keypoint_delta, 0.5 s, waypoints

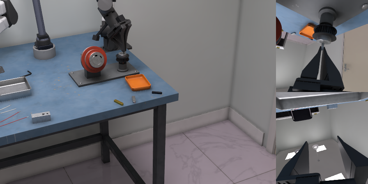R -599 750 1545, 65 17 -74, 74 5 67, 75. L -65 761 1751, 54 71 -46, 65 0 76, 5. Camera 867, 0 48 88, 100 1 0

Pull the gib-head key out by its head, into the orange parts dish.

L500490500497500497502500504
